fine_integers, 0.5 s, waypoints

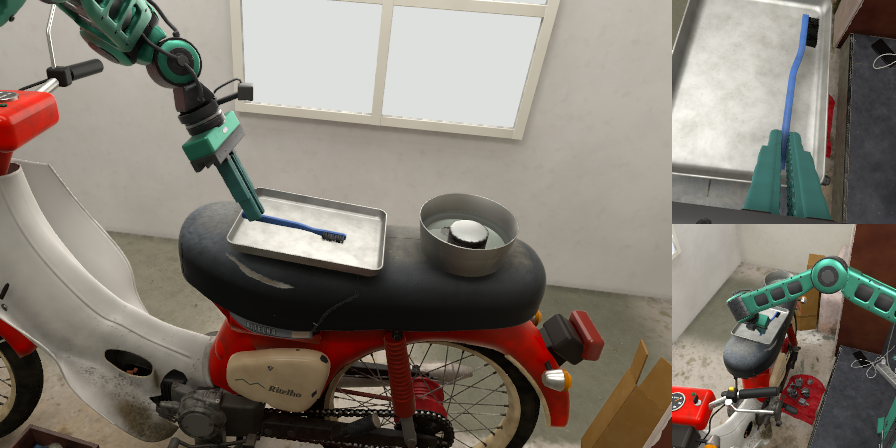R 984 -256 657, -4 -44 -90, -99 10 0, 6. Camera 237 -408 1106, 85 1 -53, 4 -100 6
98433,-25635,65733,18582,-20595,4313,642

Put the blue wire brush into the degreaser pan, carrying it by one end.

98169,-30725,75329,19790,-20074,3958,0
